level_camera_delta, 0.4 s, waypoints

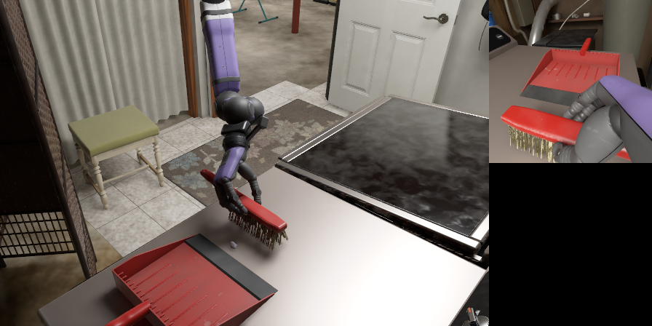R 6 609 712, 48 73 -49, -71 0 -70, 31, tips 15 22 122, 21 68 123, 4 68 123, -13 63 119, -27 67 108. Base. Camera 669, 0 57 82, 100 0 0

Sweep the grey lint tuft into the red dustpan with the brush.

R490502489500499500486t501516496i500490498m500494498r500499499l500500500 B501500501
